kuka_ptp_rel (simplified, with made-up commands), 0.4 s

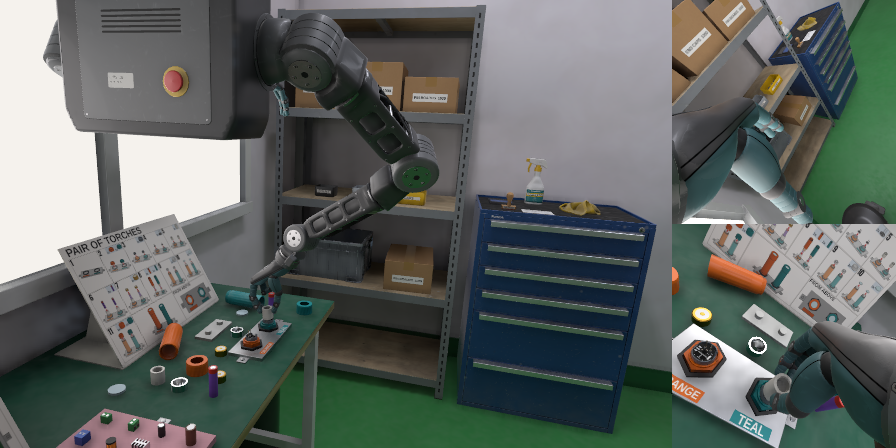R joints 47 38 -108 97 53 -25 -18, 288 -62 68, 1 -8 -100, 0 100 -8, 21, tips 15 28 124, 23 64 125, 6 64 125, -11 43 56. L joints 62 -5 -6 73 19 -101 -18, 680 99 589, 0 1 -100, -82 58 0, 96, tips 15 12 123, 21 -106 124, 4 -106 125, -13 -107 122. Torso joints 555. Base. Camera -742 -505 563, 94 24 -22, 26 -97 4

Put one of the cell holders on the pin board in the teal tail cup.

R: PTP_REL {A1 1.75, A2 0.93, A3 -3.41, A4 -1.16, A5 7.79, A6 7.66, A7 -6.77}
R: GRIP(6.4)
